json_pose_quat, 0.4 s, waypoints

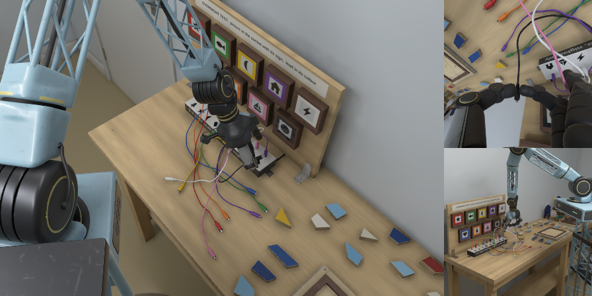R 381 -445 174, -19 -38 -90, 98 -2 -20, 3, tips 0 -15 159, 30 95 176, 0 12 161, -30 95 176. Base. Camera -302 -284 1156, 60 -6 -80, -10 -99 0
{"arm": {"position": [0.381, -0.445, 0.174], "rotation": [0.067, 0.683, 0.696, -0.209], "gripper": 0.003, "thumb": [0.000, -0.015, 0.159], "index": [0.030, 0.095, 0.176], "middle": [0.000, 0.012, 0.161], "ring": [-0.030, 0.095, 0.176]}, "base": [0.000, 0.000, 0.000]}

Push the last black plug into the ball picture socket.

{"arm": {"position": [0.427, -0.480, 0.194], "rotation": [0.125, 0.501, 0.814, -0.264], "gripper": 0.000, "thumb": [0.000, 0.006, 0.144], "middle": [0.000, -0.020, 0.137]}}
